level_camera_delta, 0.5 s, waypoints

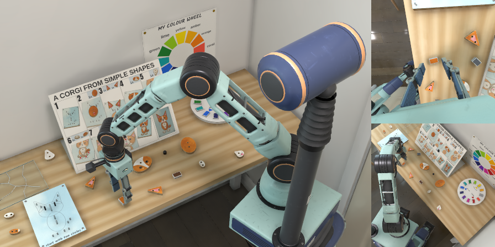R -242 1254 961, -1 100 -1, -66 0 75, 54. Base. Camera 1314, -2 70 71, 100 2 0

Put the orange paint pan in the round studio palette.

R500532502500502500488
